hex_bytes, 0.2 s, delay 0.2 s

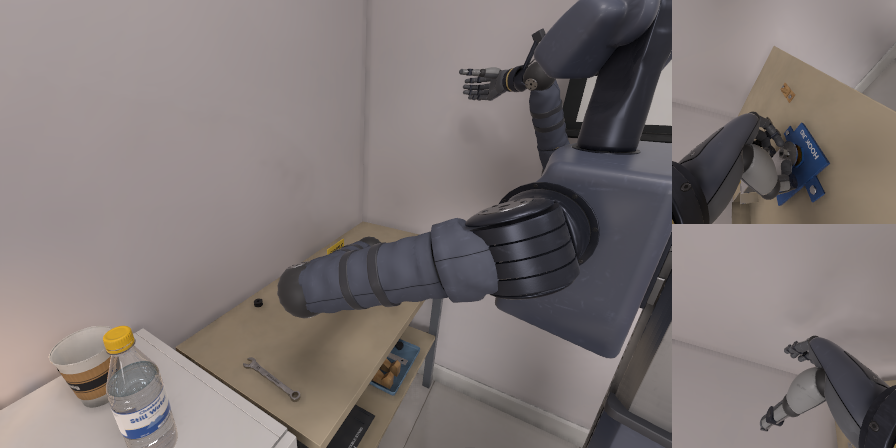R 395 -9 1093, -87 -6 50, 47 26 84, 96, tips 15 -12 123, 21 106 124, 4 106 125, -13 107 122, -28 104 102. L 117 578 866, -21 95 25, -63 7 -78, 12, tips 17 -27 106, 18 -65 108, 7 -43 73, -10 -41 64, -22 -40 58. Base. Camera 603, -1 39 92, 100 1 0

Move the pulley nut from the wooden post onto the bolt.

8008008008008008000008008008008008008008008008008008008008008008007E282F7FA6346F044EE757FE80B8067F47C48178007FF8398007FE82A80180481C800800800
